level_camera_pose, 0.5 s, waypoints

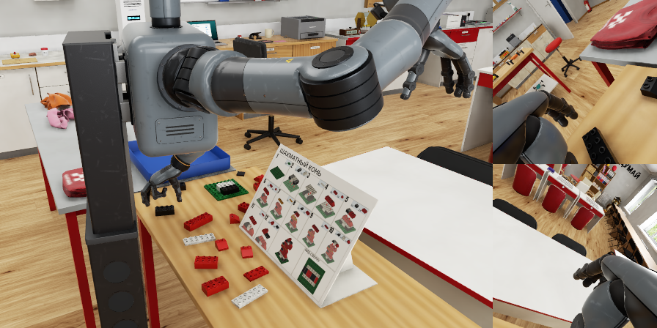R 382 227 888, 1 100 0, 95 -1 30, 96, tips 17 -13 122, 29 106 123, 6 107 125, -18 107 121. L -274 700 1285, -1 100 -1, 98 1 20, 87, tips 17 6 123, 28 -98 125, 6 -98 124, -13 -40 66. Base. Camera 760, 0 40 91, 100 0 0
R596557472501600500595499530096t500500500i500500500m500500500r500500500 L432675571499600499598501520087t500500500i500500500m500500500r500500500 B500500500

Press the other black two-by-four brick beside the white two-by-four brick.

L432681574499600499598501520072t500490500i500508500m500507500
